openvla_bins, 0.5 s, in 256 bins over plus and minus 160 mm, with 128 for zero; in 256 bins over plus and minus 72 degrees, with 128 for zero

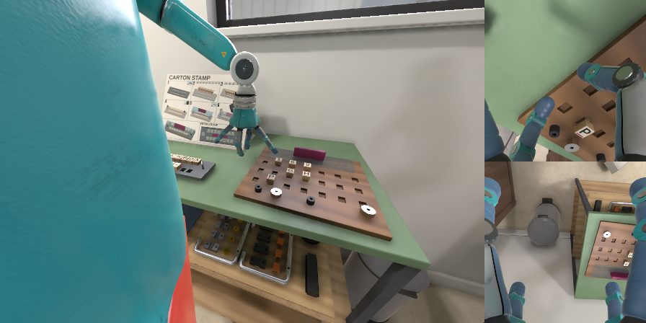R 377 -107 -58, 0 87 50, -50 -43 75, 126, tips 0 -73 123, 72 0 123, 0 72 123, -72 0 123. L 7 -38 497, 0 87 50, 36 -47 81, 34, tips 0 24 123, 96 0 108, 0 -24 123, -94 0 110. Base. Head 60 30. Camera 288, 0 -87 -50

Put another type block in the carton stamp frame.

128 128 128 128 128 128 255 128 128 128 128 128 128 128 128 128 128 128 128 205 132 138 127 129 129 70 128 128 128 128 128 128 128 128 128 128 128 128 128 128 128 128 128
